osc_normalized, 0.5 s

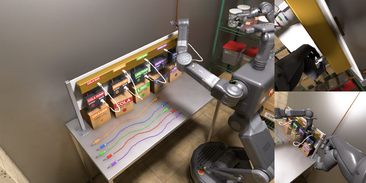R 338 -310 459, 21 42 -88, 78 47 41, 18, tips 17 24 106, 17 70 108, 6 44 74, -10 40 66, -21 39 59. L 572 -76 350, 15 -84 -53, -4 -54 84, 1, tips 18 -36 105, 18 -58 108, 7 -45 63, -10 -43 56, -22 -42 51. Base. Camera -329 1114 1103, 61 -46 -64, -65 -76 -6

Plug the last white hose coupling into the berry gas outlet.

[0.000, 0.000, 0.000, 0.000, 0.000, 0.000, 0.62, 0.000, 0.000, 0.000, 0.000, 0.000, 0.000, 0.000, 0.000, 0.000, 0.000, 0.000, 0.000, 0.000, 0.000, 0.000, 0.046, -0.006, 0.006, 0.000, -0.004, 0.000, 1.00, 0.000, 0.000, 0.000, 0.000, 0.000, 0.000, 0.000, 0.000, 0.000, 0.000, 0.000, 0.000, 0.000, 0.000, 0.000, 0.000, 0.000, 0.000]
